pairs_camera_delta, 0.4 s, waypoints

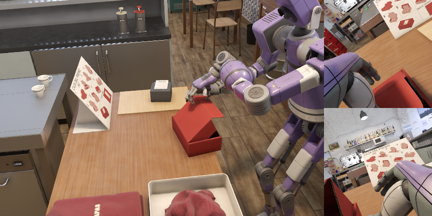R 165 -36 1667, -54 75 -39, -84 -50 20, 48, tips 15 16 124, 21 78 126, 4 78 125, -12 79 122. L 179 -43 1515, -3 87 50, 97 -9 21, 65, tips 15 -6 125, 21 -87 125, 4 -86 126, -12 -87 122. Base. Camera 1764, -6 -86 -52

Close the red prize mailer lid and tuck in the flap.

R: position x=-23 y=+3 z=+6 rotation rx=+11.7 ry=-12.1 rz=-7.8 grip=+13 thumb thumb_x=+0 thumb_y=-7 thumb_z=+0 index index_x=+0 index_y=+6 index_z=+0 middle middle_x=+0 middle_y=+7 middle_z=+0 ring ring_x=+0 ring_y=+7 ring_z=+0 | L: position x=+0 y=+0 z=+0 rotation rx=+0.0 ry=+0.0 rz=+0.1 grip=-1 thumb thumb_x=+0 thumb_y=-1 thumb_z=+0 index index_x=+0 index_y=+0 index_z=+0 middle middle_x=+0 middle_y=+0 middle_z=+0 ring ring_x=+0 ring_y=+0 ring_z=+0
